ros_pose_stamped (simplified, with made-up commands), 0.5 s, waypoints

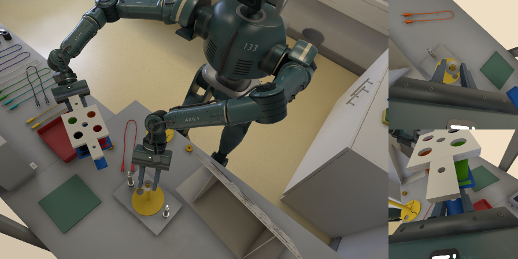R 551 -300 182, 39 77 -50, 89 -45 0, 32. L 604 26 174, 55 25 -80, 43 -90 1, 33. Base. Camera 816 209 941, -52 -20 -83, -54 83 14
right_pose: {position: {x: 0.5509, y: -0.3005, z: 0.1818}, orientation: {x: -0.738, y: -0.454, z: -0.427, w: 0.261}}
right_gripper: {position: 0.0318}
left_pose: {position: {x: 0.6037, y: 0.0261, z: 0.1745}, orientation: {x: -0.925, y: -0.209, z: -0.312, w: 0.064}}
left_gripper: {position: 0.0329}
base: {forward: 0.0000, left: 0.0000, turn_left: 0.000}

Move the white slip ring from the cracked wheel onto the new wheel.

right_pose: {position: {x: 0.5507, y: -0.3004, z: 0.1836}, orientation: {x: -0.735, y: -0.453, z: -0.430, w: 0.263}}
right_gripper: {position: 0.0000}
left_pose: {position: {x: 0.6040, y: 0.0255, z: 0.1649}, orientation: {x: -0.924, y: -0.209, z: -0.313, w: 0.064}}
left_gripper: {position: 0.0251}
base: {forward: -0.0002, left: -0.0001, turn_left: 0.000}
